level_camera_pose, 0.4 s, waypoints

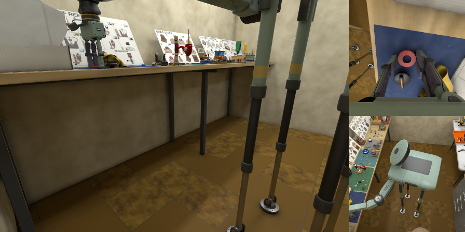R -316 1 743, 0 100 0, -81 0 59, 45. Base. Camera 802, -1 30 95, 100 2 0
R421500436500600500419500559045 B500500500

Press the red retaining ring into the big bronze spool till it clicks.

R421498436500600500418500558036
